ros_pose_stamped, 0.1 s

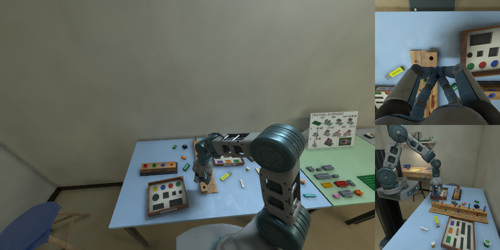R 403 48 887, 0 0 -100, 71 71 0, 9, tips 0 -13 158, 15 0 158, 0 15 158, -13 0 157. Base. Camera 26 156 1569, 79 -6 -61, -8 -100 0
pose: {position: {x: 0.4033, y: 0.0477, z: 0.8866}, orientation: {x: 0.383, y: 0.924, z: 0.002, w: 0.002}}
gripper: {position: 0.0086}
thumb: {thumb_x: 0.0000, thumb_y: -0.0128, thumb_z: 0.1579}
index: {index_x: 0.0148, index_y: 0.0000, index_z: 0.1575}
middle: {middle_x: 0.0000, middle_y: 0.0148, middle_z: 0.1577}
ring: {ring_x: -0.0132, ring_y: 0.0000, ring_z: 0.1570}
base: {forward: 0.0000, left: 0.0000, turn_left: 0.000}

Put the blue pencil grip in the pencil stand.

pose: {position: {x: 0.4328, y: 0.0927, z: 0.8946}, orientation: {x: 0.383, y: 0.924, z: 0.000, w: 0.001}}
gripper: {position: 0.0000}
thumb: {thumb_x: 0.0000, thumb_y: -0.0044, thumb_z: 0.1534}
index: {index_x: 0.0019, index_y: 0.0000, index_z: 0.1506}
middle: {middle_x: 0.0000, middle_y: 0.0024, middle_z: 0.1512}
ring: {ring_x: -0.0028, ring_y: 0.0000, ring_z: 0.1516}
